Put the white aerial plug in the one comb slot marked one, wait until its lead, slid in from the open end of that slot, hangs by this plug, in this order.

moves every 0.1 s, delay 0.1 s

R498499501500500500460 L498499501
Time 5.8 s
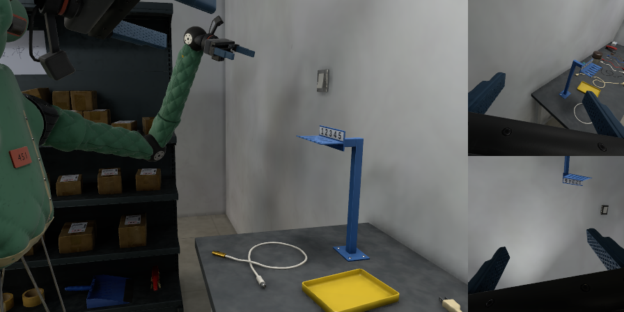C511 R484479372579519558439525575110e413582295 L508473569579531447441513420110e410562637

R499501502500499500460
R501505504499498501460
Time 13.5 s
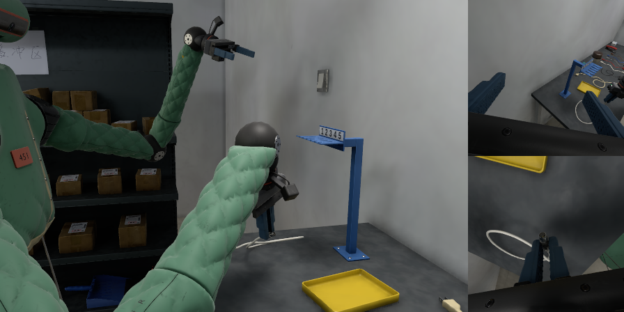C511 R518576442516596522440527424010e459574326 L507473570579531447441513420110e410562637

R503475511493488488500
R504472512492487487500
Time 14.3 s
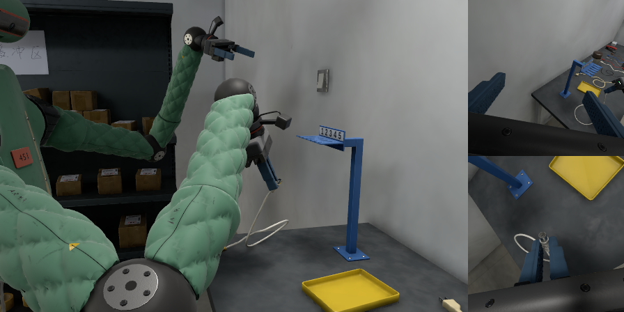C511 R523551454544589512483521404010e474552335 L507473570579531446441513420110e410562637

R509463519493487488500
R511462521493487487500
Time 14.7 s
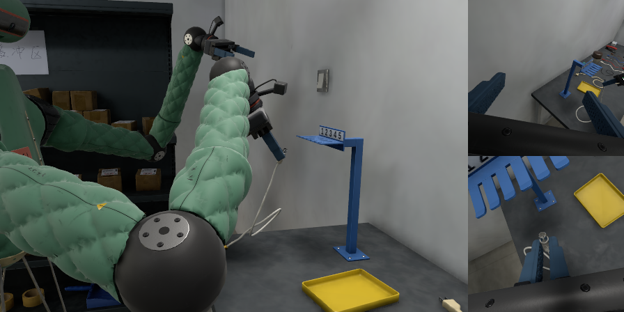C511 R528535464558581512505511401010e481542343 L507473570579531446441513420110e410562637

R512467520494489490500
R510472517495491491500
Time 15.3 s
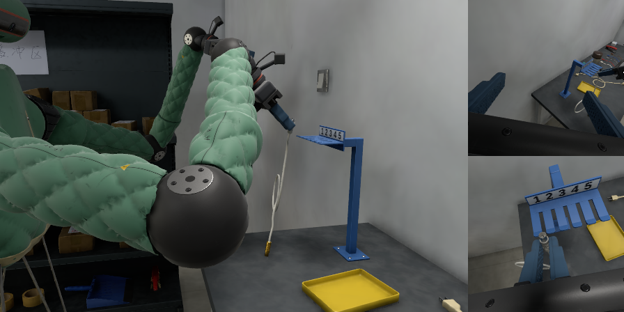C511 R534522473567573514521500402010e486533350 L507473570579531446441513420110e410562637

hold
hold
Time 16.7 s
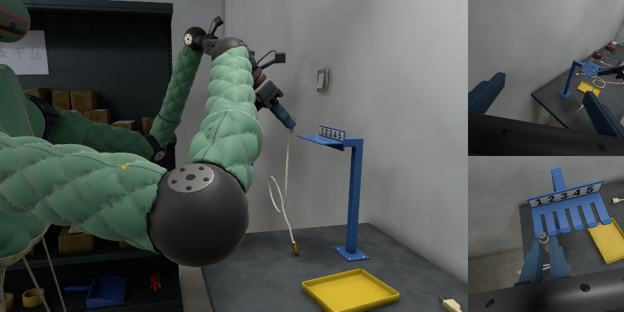C511 R535522473567573515521500402010e486533351 L507473570579531446441513420110e410562637

R511501501501501500500
R513501501
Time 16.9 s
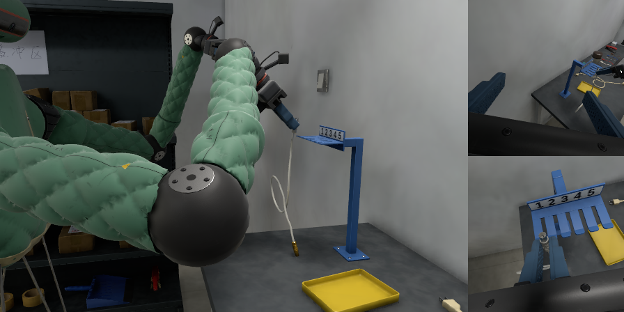C511 R537523473567573515521501402010e486533351 L507473570579531446441513420110e410562637

R513500502
R512500502
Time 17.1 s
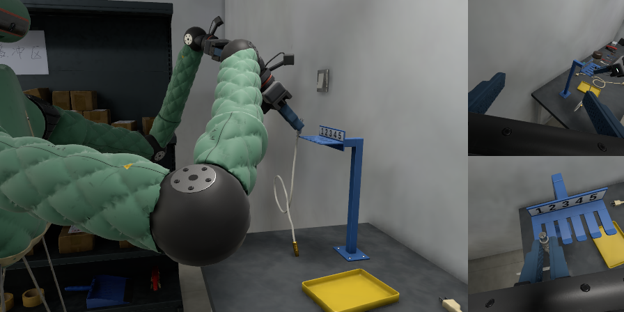C511 R541523474567573515520501402010e487534352 L507473570579531446441513420110e410562637

R512499502
R512500501
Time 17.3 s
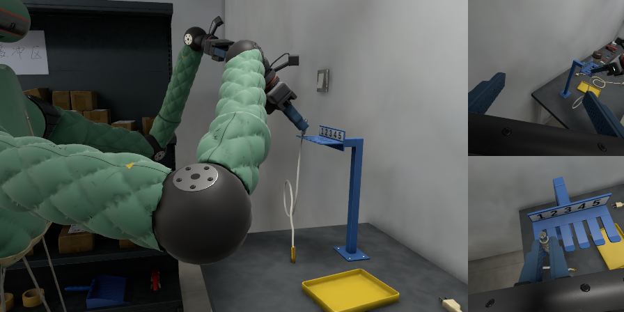C511 R543523475567573515520501402010e487533353 L507473570579531446441513420110e410562637

R511500501
R509501501
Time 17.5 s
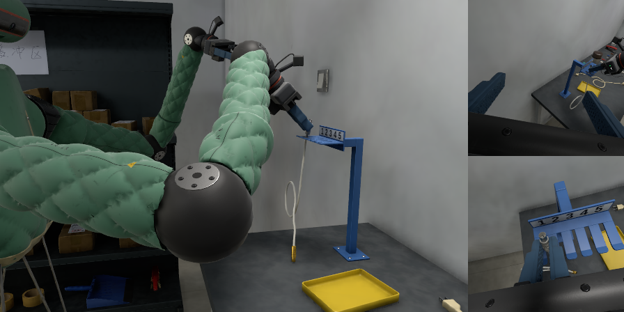C511 R546524475567573515520501402010e487533354 L507473570579531446441513420110e410562637

R506502500
R503502499
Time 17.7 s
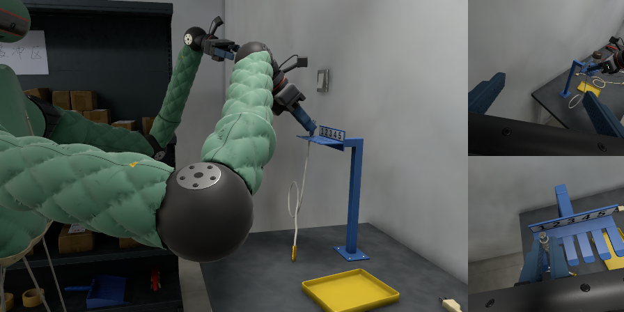C511 R548525476567573515520501402010e487534354 L507473570579531446441513420110e410562637

R501501499
hold
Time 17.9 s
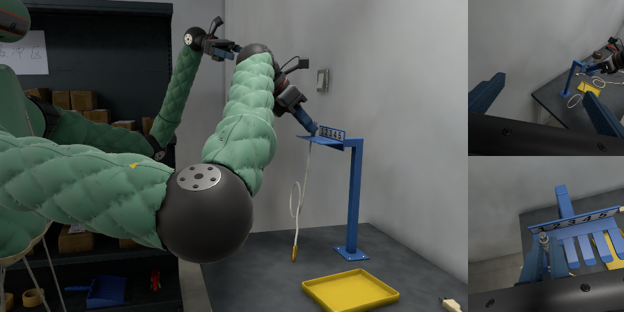C511 R548525476567572515520501402010e487534354 L507473570579531446441513420110e410562637

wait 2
R499500499500500500540
hold
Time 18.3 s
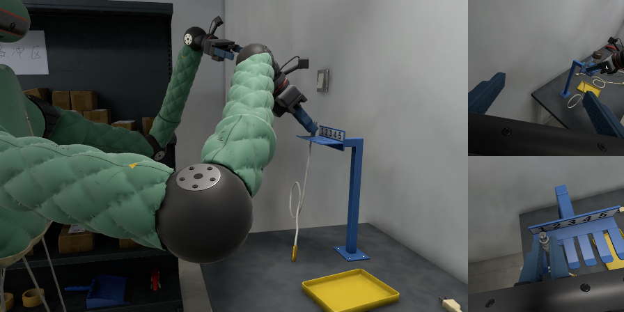C511 R548525476567572515520501402010e487534354 L507473570579531446441513420110e410562637

hold
hold
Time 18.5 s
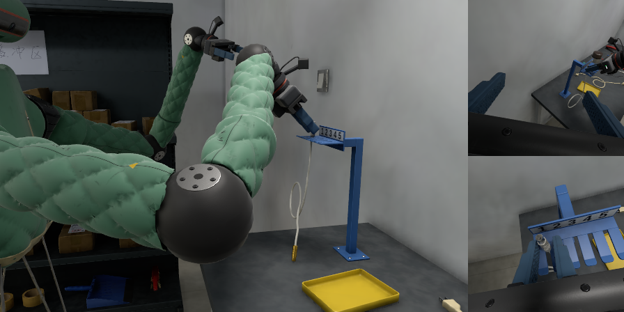C511 R548525476567572515520501402042e487534354 L508473570579531446441513420110e410562637

hold
hold
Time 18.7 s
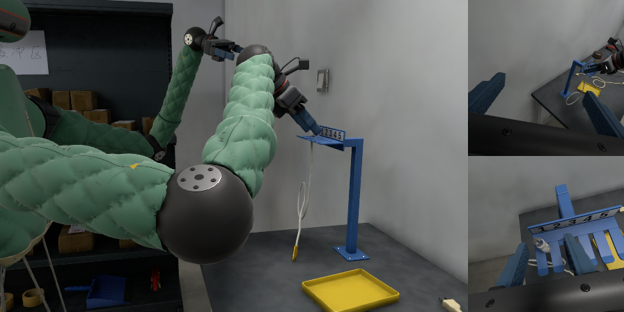C511 R548525476567573515520501402050e487534354 L508473570579531446441513420110e410562637

R498497498
R496495498
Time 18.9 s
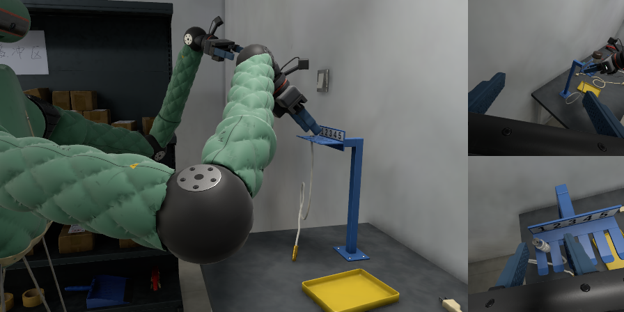C511 R548525476567572515520501402050e487534354 L507473570579531446441513420110e410562637

R491491497
R486486496
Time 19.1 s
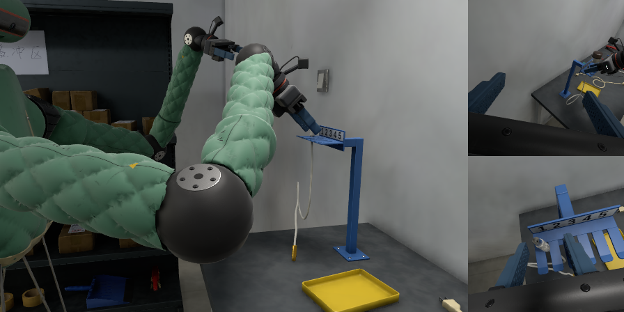C511 R547524475567573515520501402050e487533354 L507473570579531446441513420110e410562637

R479481494e500496500
R472479492e500496500
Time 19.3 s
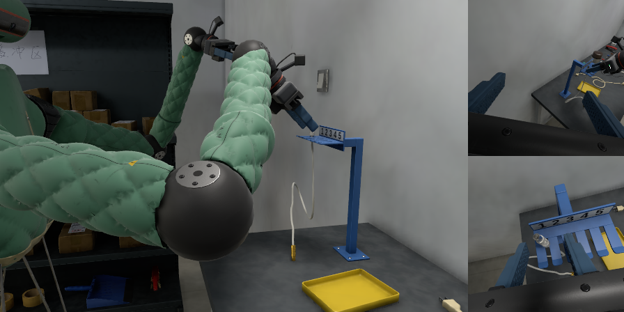C511 R544521475567572515520501402050e487532353 L507473570579531446441513420110e410561637

R468479492e500495499
R468479492
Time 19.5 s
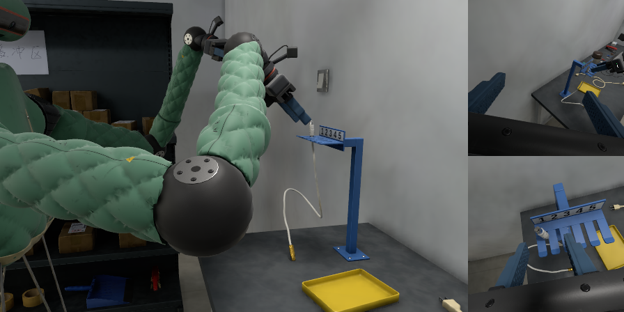C511 R537517473567572515520501402050e487530352 L507473570579531446441513420110e410562637

R474483493
R481488495e499490497
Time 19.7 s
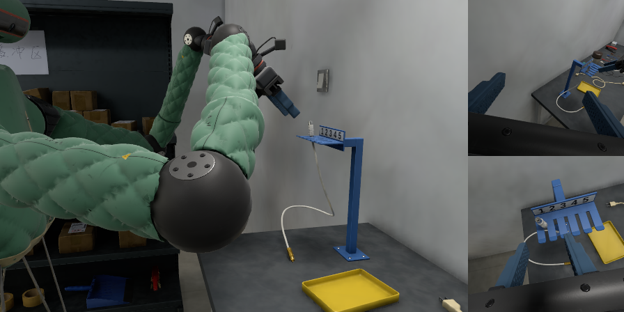C511 R531513472568572515520501402050e487528351 L507473570579531446441513420110e410562637

R489493497e499490497
R495496498
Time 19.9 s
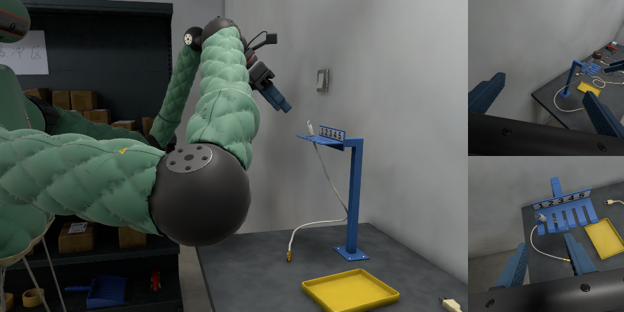C511 R528511471567572515520501402050e486525350 L507473570579531446441513420110e410561637

hold
hold
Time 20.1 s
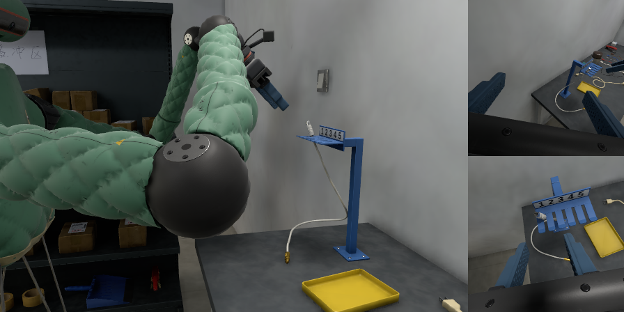C511 R527511471567572515520501402050e486525350 L507473570579531446441513420110e410562637

hold
hold
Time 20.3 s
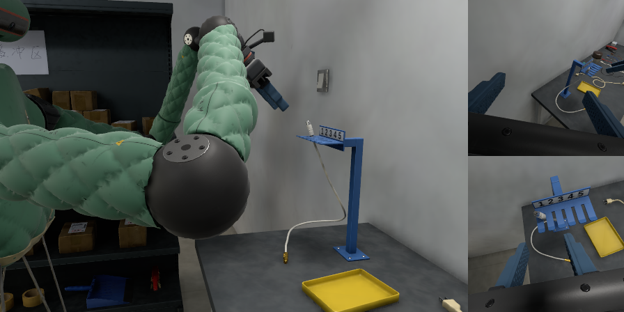C511 R527511471567572515520501402050e486525350 L508473570579531446441513420110e410561637

hold
hold
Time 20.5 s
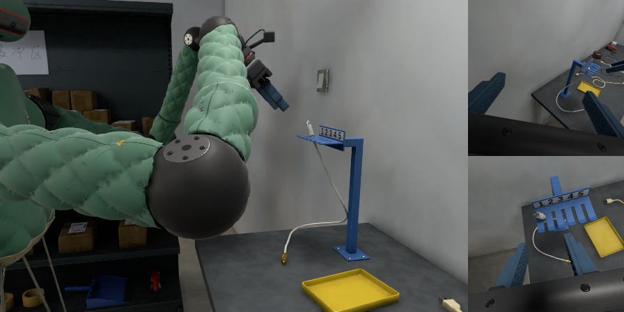C511 R527511471567573515520501402050e486525350 L507473570579531446441513420110e410561637

hold
hold
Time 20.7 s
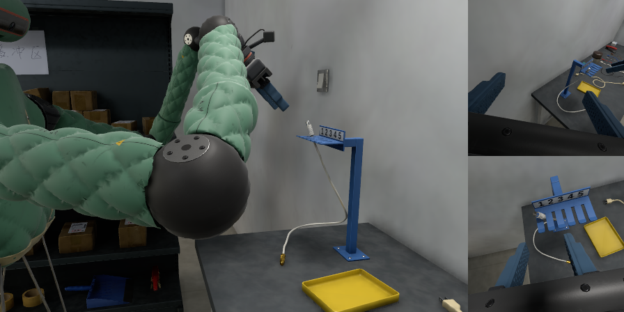C511 R527511471567572515520501402050e486525350 L507473570579531446441513420110e410561637

hold
hold
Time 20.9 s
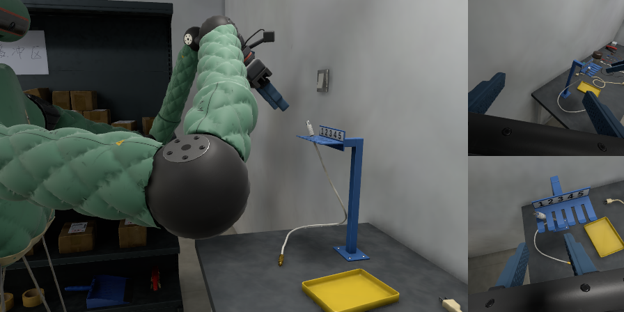C511 R527511471567572515520501402050e486525350 L507473570579531446441513420110e410561637

hold
hold
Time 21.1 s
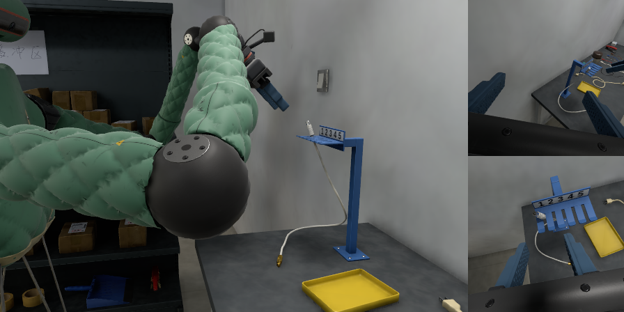C511 R527511471567573515520501402050e486525350 L507473570579531446441513420110e410561637

hold
hold
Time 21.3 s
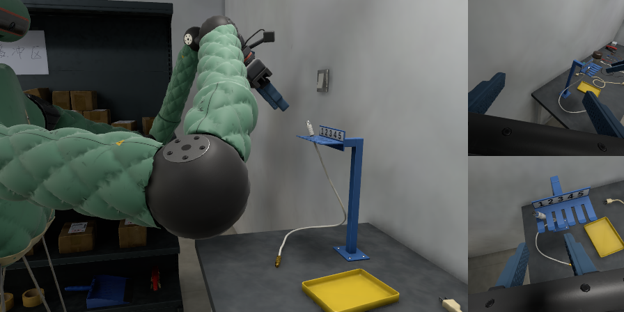C511 R527511471567573515520501402050e486525350 L507473570579531446441513420110e410561637

hold
hold
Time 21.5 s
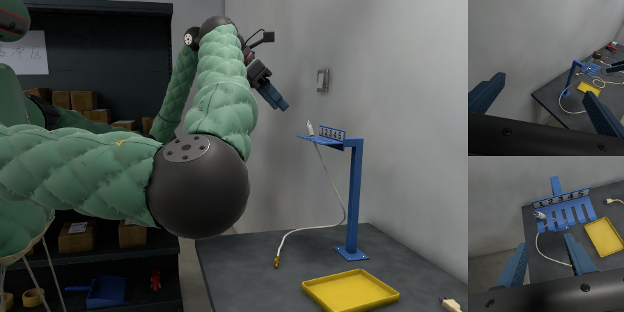C511 R527511471567573515520501402050e486525350 L507473570579531446441513420110e410561637

hold
hold
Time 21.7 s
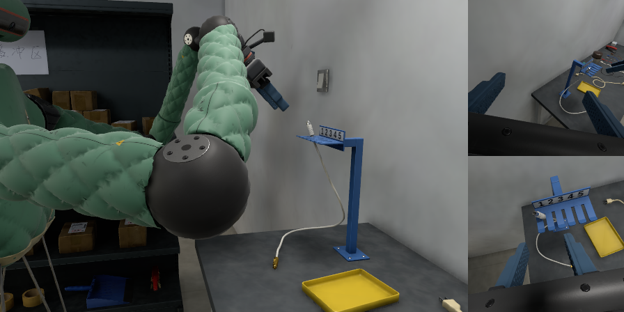C511 R527511471567573515520501402050e486525350 L507473570579531446441513420110e410561637

hold
hold
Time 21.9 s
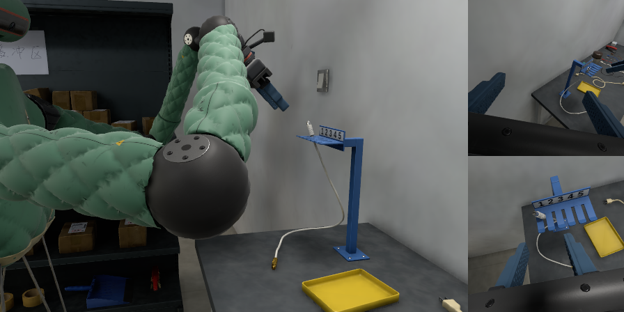C511 R527511471567573515520501402050e486525350 L507473570579531446441513420110e410561637

hold
hold
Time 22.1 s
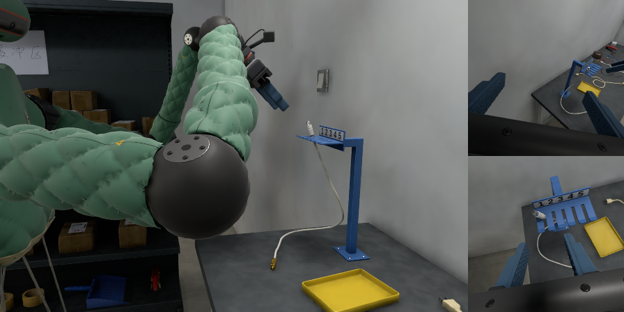C511 R527511471567573515520501402050e486525350 L507473570579531446441513420110e410561637

hold
hold
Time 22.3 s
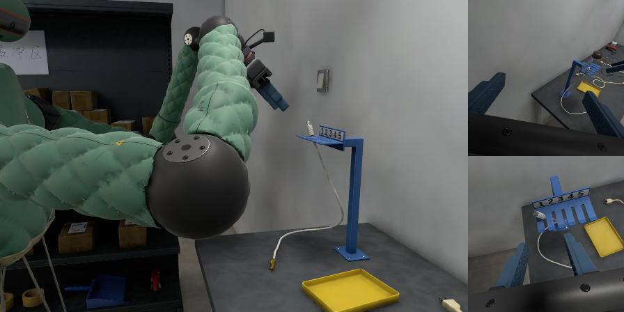C511 R527511471567573515520501402050e486525350 L507473570579531446441513420110e410561637

hold
hold
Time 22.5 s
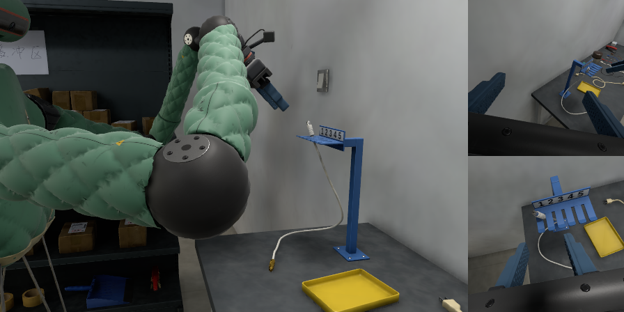C511 R527511471567573515520501402050e486525350 L507473570579531446441513420110e410561637

hold
hold
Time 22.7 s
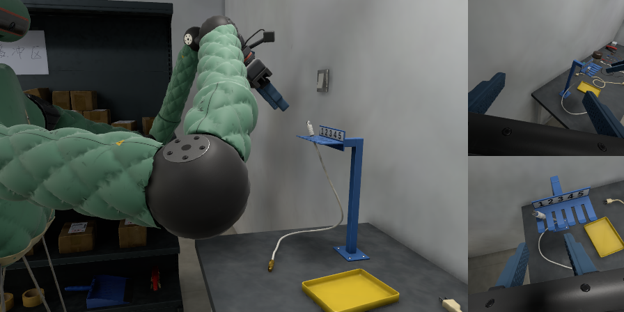C511 R527511471567573515520501402050e486525350 L507473570579531446441513420110e410561637

hold
hold
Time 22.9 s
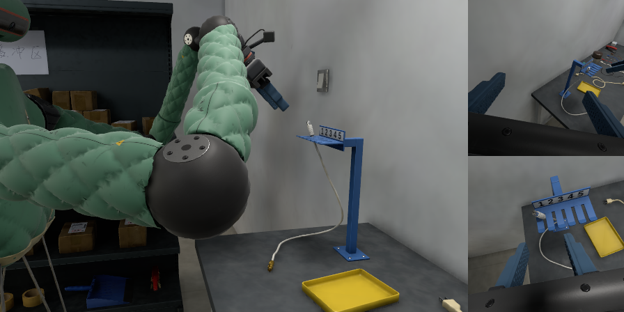C511 R527511471567573515520501402050e486525350 L507473570579531446441513420110e410561637

hold
hold
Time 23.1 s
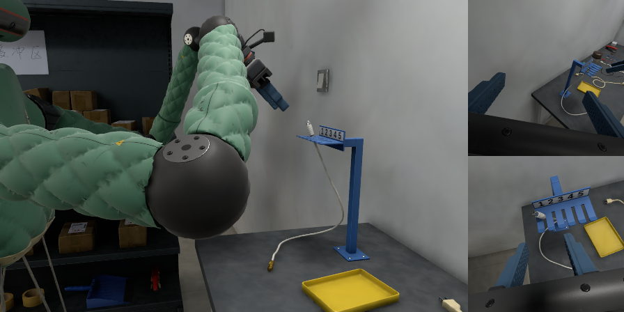C511 R527511471567573515520501402050e486525350 L507473570579531446441513420110e410561637

hold
hold
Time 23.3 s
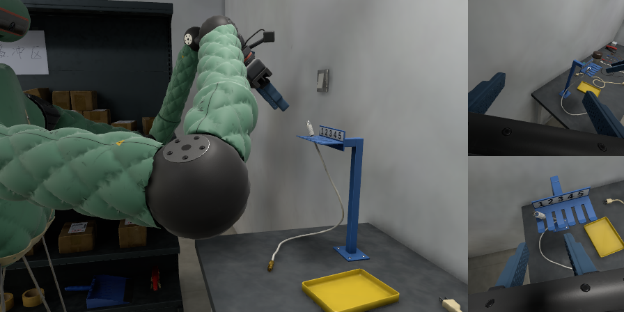C511 R527511471567573515520501402050e486525350 L507473570579531446441513420110e410561637

hold
hold
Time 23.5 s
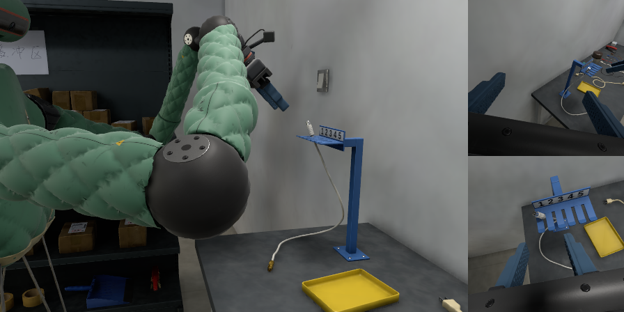C511 R527511471567573515520501402050e486525350 L507473570579531446441513420110e410561637

hold
hold
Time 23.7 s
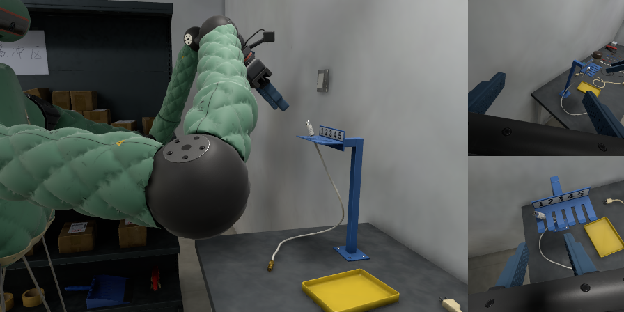C511 R527511471567573515520501402050e486525350 L507473570579531446441513420110e410561637

hold
hold
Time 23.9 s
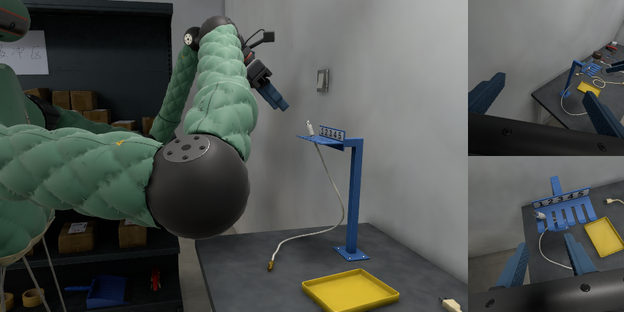C511 R527511471567573515520501402050e486525350 L507473570579531446441513420110e410561637

hold
hold
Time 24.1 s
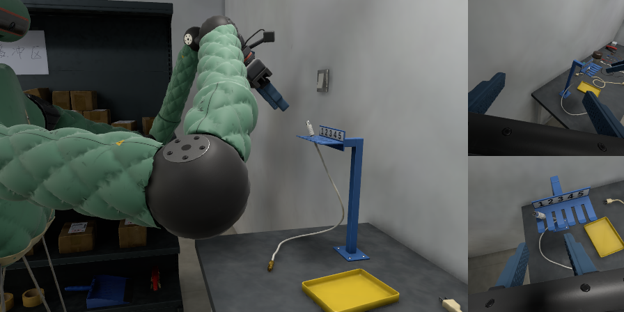C511 R527511471567573515520501402050e486525350 L507473570579531446441513420110e410561637

hold
hold
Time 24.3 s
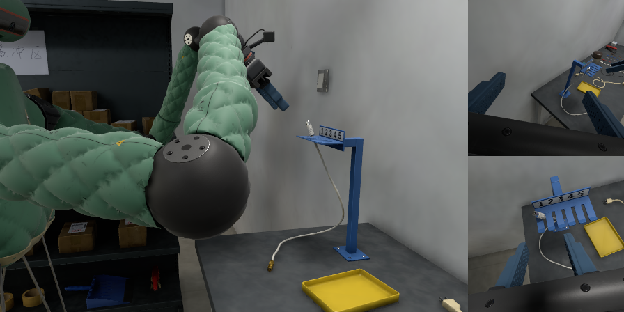C511 R527511471567573515520501402050e486525350 L507473570579531446441513420110e410561637

hold
hold
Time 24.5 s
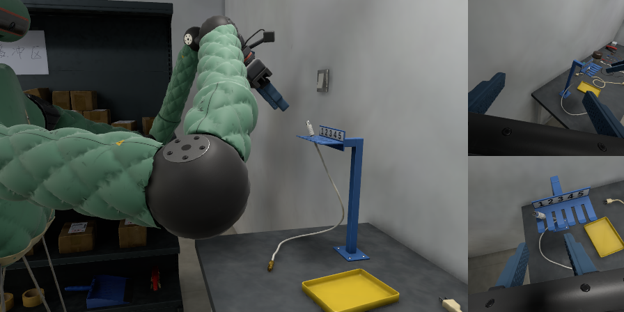C511 R527511471567573515520501402050e486525350 L507473570579531446441513420110e410561637

hold
hold
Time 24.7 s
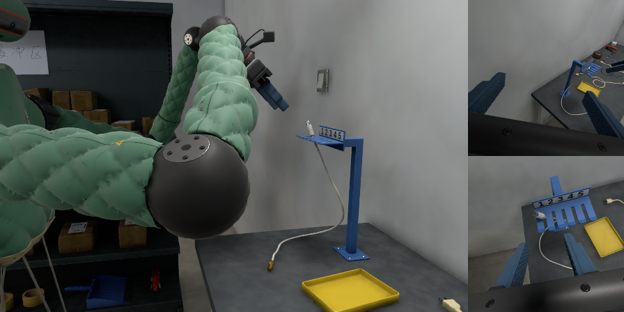C511 R527511471567573515520501402050e486525350 L507473570579531446441513420110e410561637

done
